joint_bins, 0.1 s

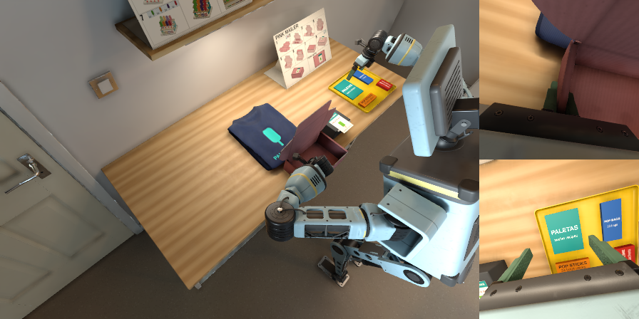R joints 116 55 -83 70 85 -86 14, 619 -459 136, 16 1 -99, 1 -100 -1, 110. L joints 107 50 -102 133 43 -79 90, 448 191 27, 46 0 -89, 0 -100 0, 9. Torso joints 393. Base. Camera 167 778 1090, 40 -36 -84, -67 -74 0

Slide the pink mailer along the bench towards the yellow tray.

128 128 128 128 128 128 128 254 128 128 128 128 128 128 128 1 128 128 124 128
